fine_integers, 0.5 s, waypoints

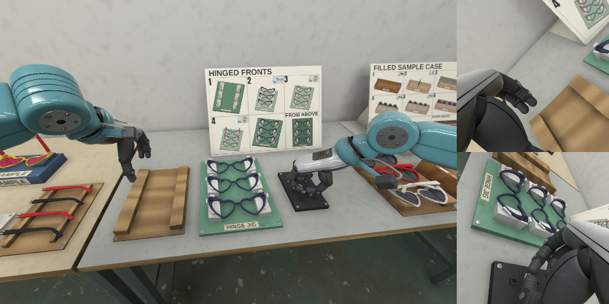R 492 -270 36, 0 0 -100, 59 81 0, 0, tips 18 36 106, 20 53 108, 6 44 67. L 593 129 113, -1 0 -100, -99 17 1, 71, tips 15 -4 124, 21 -90 126, 4 -90 126. Base. Camera 228 -18 394, 79 -16 -60, -20 -98 0
49206,-26969,3626,9742,29861,-15,0,1795,3561,10600,1966,5346,10780,636,4363,6690,59316,12949,11338,20237,-23956,-121,7051,1487,-411,12439,2113,-8967,12568,370,-8958,12566,0,0,0

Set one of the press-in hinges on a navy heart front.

49589,-23366,5565,15338,27418,67,0,1801,4026,10377,2026,4849,10495,637,4466,6287,59332,12968,11312,20240,-23950,-126,7081,1493,-397,12438,2108,-8987,12567,375,-8978,12568,-3,-21,1
